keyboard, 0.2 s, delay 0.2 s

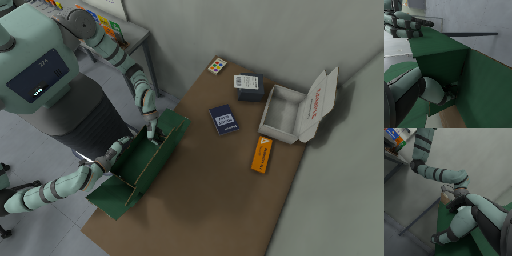R -265 754 271, 31 84 44, 49 -54 69, 64, tips 13 1 104, 18 78 105, 5 77 106. L -114 777 306, 65 72 -24, 43 -9 90, 0, tips 9 -33 104, 17 -42 105, 1 -42 105. Base. Camera 1574, 1 90 43, 100 -1 0

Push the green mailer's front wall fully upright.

R> a19 r6 s5 x13 thumb 0 8 0 index 0 -9 0 middle 3 -9 1
